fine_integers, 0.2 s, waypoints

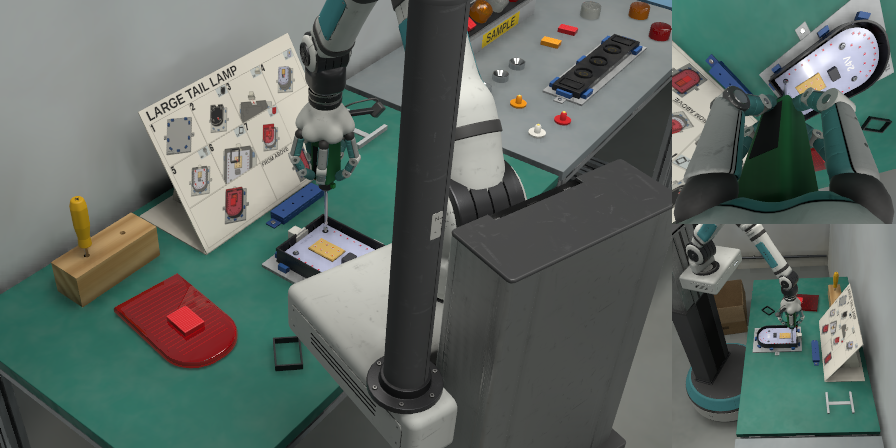R 558 -100 175, 2 -2 -100, -32 95 -3, 38, tips 0 -28 146, 27 -8 145, 10 24 144, -14 23 145, -25 -7 146. Base. Camera -606 655 1140, 65 -44 -62, -55 -84 2
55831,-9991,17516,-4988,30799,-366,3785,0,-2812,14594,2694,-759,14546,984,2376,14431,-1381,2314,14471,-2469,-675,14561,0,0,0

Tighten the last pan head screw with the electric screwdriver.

55817,-9978,17515,-4989,30773,-319,2282,0,-506,13399,-206,-159,12846,86,-95,12917,119,-45,12875,431,325,12661,2,1,0
